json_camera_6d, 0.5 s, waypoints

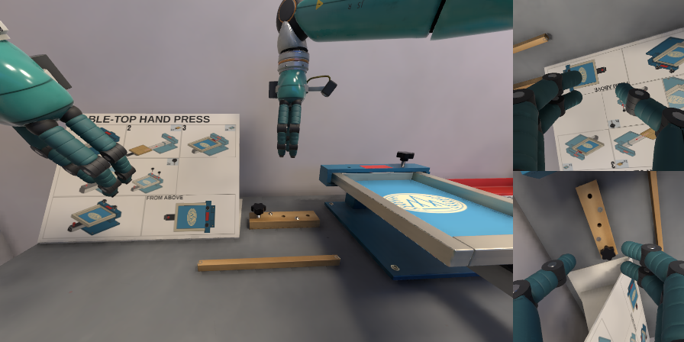R 70 -53 380, -1 96 29, -22 28 -94, 46, tips 0 -32 146, 12 31 147, -12 31 147. L -210 9 231, 9 71 70, -95 -16 28, 34, tips 0 26 145, 12 -25 146, -12 -25 146. Base. Camera 1071, 0 -96 -29
{"right": {"position": [0.070, -0.053, 0.380], "rotation": [0.976, 0.070, -0.208, -0.219, 0.277, -0.936], "gripper": 0.046, "thumb": [0.000, -0.032, 0.146], "index": [0.012, 0.031, 0.147], "middle": [-0.012, 0.031, 0.147]}, "left": {"position": [-0.210, 0.009, 0.231], "rotation": [-0.307, 0.684, -0.662, -0.948, -0.155, 0.279], "gripper": 0.034, "thumb": [0.000, 0.026, 0.145], "index": [0.012, -0.025, 0.146], "middle": [-0.012, -0.025, 0.146]}, "base": [0.000, 0.000, 0.000]}

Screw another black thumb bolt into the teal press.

{"right": {"position": [0.005, -0.009, 0.385], "rotation": [0.998, -0.014, 0.065, 0.066, 0.286, -0.956], "gripper": 0.046, "thumb": [0.000, -0.033, 0.146], "index": [0.012, 0.031, 0.147], "middle": [-0.012, 0.031, 0.147]}, "left": {"position": [-0.210, 0.009, 0.231], "rotation": [-0.307, 0.685, -0.661, -0.948, -0.155, 0.279], "gripper": 0.034, "thumb": [0.000, 0.026, 0.145], "index": [0.012, -0.024, 0.146], "middle": [-0.012, -0.024, 0.146]}, "base": [0.000, 0.000, 0.000]}
